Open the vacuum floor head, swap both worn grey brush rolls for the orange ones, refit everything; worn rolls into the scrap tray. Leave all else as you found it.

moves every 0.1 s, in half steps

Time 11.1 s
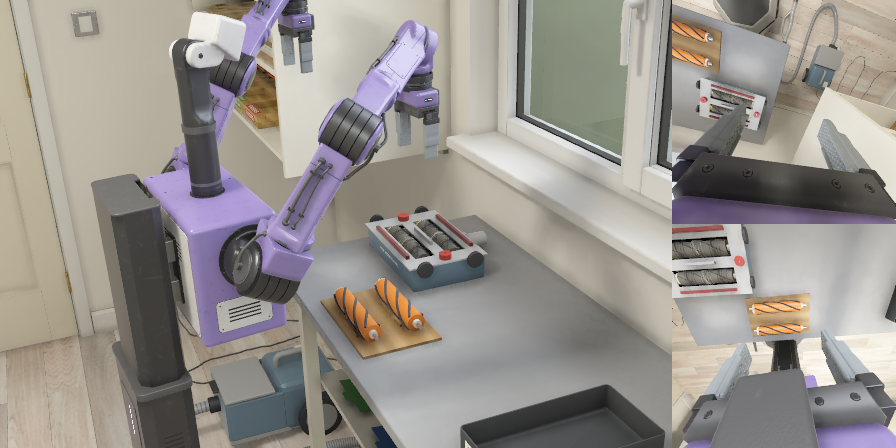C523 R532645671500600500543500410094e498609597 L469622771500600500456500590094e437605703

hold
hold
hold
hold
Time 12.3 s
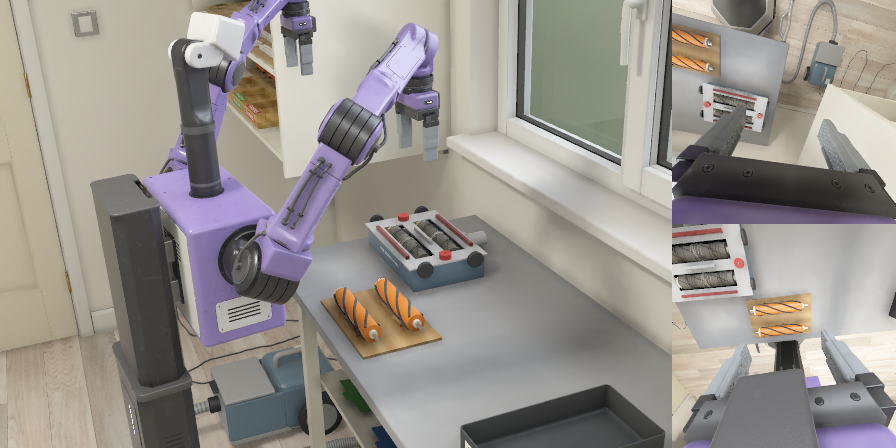C523 R532646672500600500541500409094e498609597 L470623771500600500463500593094e432602705

R527592554500548500500 L559588501500600500500
R531608565500556500460 L570602503500618500460
R532616571500560500460e519528566 L572608505500626500460
R532618571500562498464e520534572 L572610503500630500461
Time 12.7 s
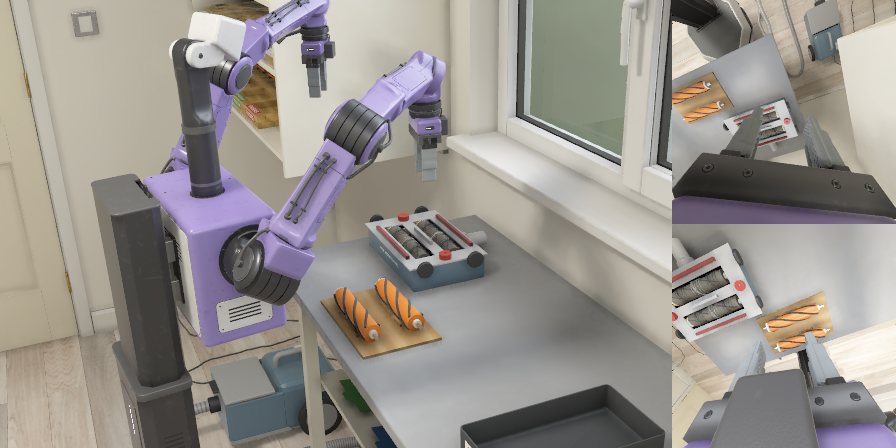C523 R537662681500600499513500401054e500612606 L480638771500600500522500598054e435603704

R532620571502564498500e518540574 L574612502500632498500
R532620571502564498500e515548579 L573612500500632498500
R532620571502564500500 L574610502502632498500
R532618573502562500500 L572610503502630500500e537524523
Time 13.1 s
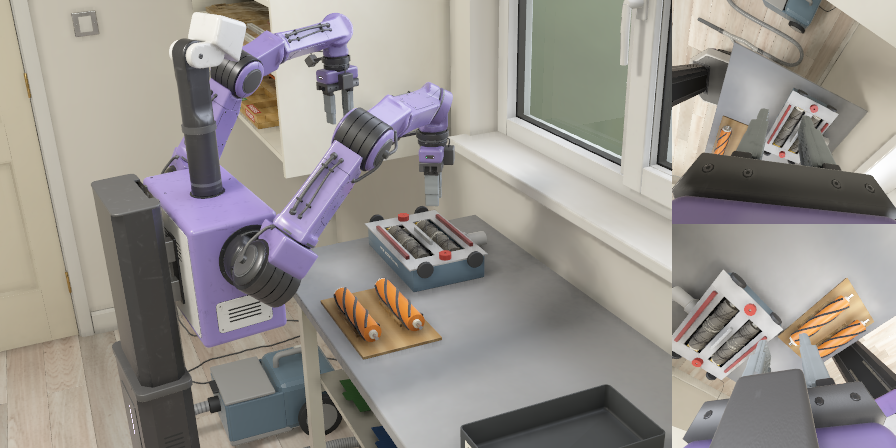C523 R542684694500600499473499404040e503620619 L494659772500600500587500550040e440606707

R532618573502562500500 L574610502502632500500e540526529
R532618571502562498500 L574610502500632500500e541530535
R532616569502562498500 L574610502500632498500e538532542
R526606564502556498500 L574610502500630498500e539536545
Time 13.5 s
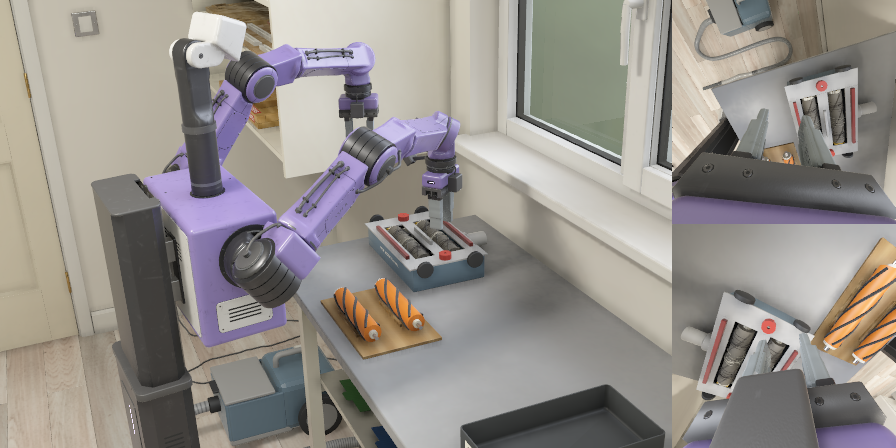C523 R548703706500600500442499419040e505633633 L506677772499600500598501478040e447611712

R521586555502546498500 L572610503500630498500e540542547
R515560538502532500500 L572610503500630498500e542550551
R510532520502518500500 L574610502500632498500e538556560
L569604501500624498500e525556577
